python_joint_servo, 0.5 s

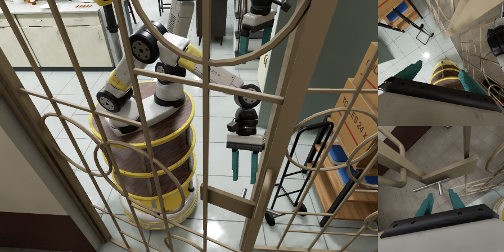R joints -24 40 0 83 -51 58 120, 735 -44 1040, 41 -41 -81, -88 -41 -24, 46. L joints 0 7 -1 76 -9 97 -2, 509 236 1294, 0 0 -100, 0 -100 0, 110. Camera 985 -456 1674, -59 46 -66, 65 76 -4
right.servo_j([-0.417, 0.692, -0.002, 1.447, -0.889, 1.007, 2.090])
right.gripper.move(0.046)
left.servo_j([-0.006, 0.120, -0.023, 1.318, -0.159, 1.698, -0.037])
left.gripper.move(0.110)

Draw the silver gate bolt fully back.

right.servo_j([-0.376, 0.764, -0.029, 1.430, -0.909, 0.928, 2.095])
right.gripper.move(0.032)
